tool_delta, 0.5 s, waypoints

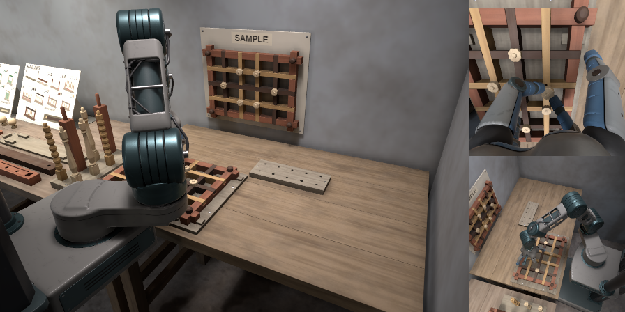R -238 533 984, 0 100 0, 96 0 30, 18, tips 0 -18 156, 97 0 156, 0 19 156, -97 0 156. Base. Camera 1410, -1 48 87, 100 3 0

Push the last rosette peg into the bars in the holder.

R498500509500500500485t500521488i501500500m500466477 B500500500
